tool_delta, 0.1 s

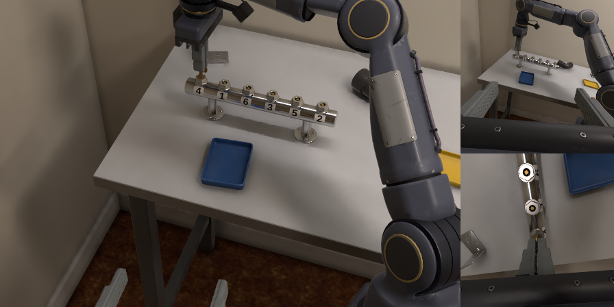R -43 771 949, 0 100 0, -37 0 -93, 2. L -59 639 385, 22 18 96, 97 -13 -19, 110. Camera 894, 1 73 68, 100 -2 0

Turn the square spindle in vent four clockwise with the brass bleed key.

R500500500500500560498 L500500500500500500500
